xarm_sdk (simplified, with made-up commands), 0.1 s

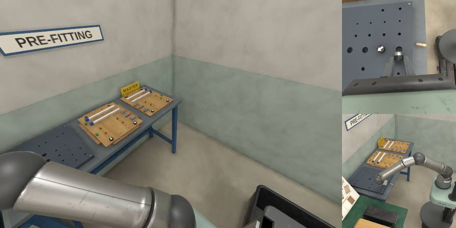R 593 243 32, 12 -56 -82, -99 -10 -8, 22. Base. Camera -14 84 609, 49 -60 -63, -78 -63 0
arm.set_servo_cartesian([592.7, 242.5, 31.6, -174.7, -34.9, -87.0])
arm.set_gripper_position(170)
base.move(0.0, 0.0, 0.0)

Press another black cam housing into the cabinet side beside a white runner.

arm.set_servo_cartesian([624.2, 210.9, 43.4, -161.5, -32.5, -104.4])
arm.set_gripper_position(1)
